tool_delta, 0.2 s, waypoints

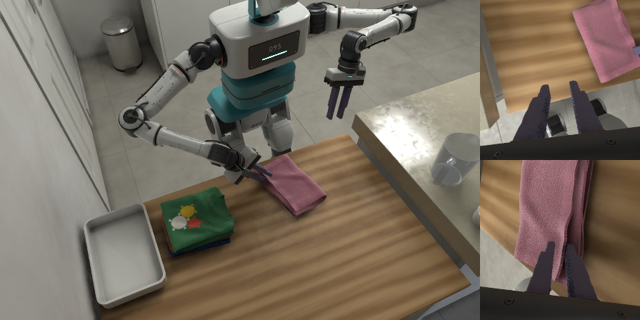R 72 1115 824, 60 77 23, -64 63 -44, 18. L 318 960 975, -12 94 -31, -93 -22 -30, 31. Base. Camera 1952, -2 78 63, 100 2 0

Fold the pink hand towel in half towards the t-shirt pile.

R501503497500500500500 L500500500500500500499 B500500500
